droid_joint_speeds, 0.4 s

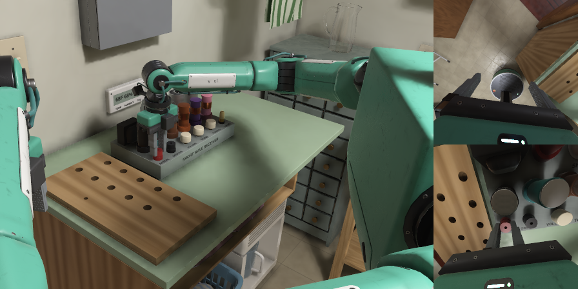R joints 53 62 -55 95 -106 93 55, 578 -440 979, 0 1 -100, -47 -88 0, 23. L joints 92 31 -80 91 -88 101 -120, 622 135 1165, 0 0 -100, 0 -100 0, 110. Torso joints 730. Base. Camera 310 555 1572, 9 -87 -49, -99 -14 6

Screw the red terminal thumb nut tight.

[-0.10, -0.03, 0.15, 0.00, -0.06, 0.05, 1.95, 1.00, 0.00, 0.00, 0.00, 0.00, 0.00, 0.00, 0.00, 0.00, 0.000, 0.000, 0.000, 0.000]
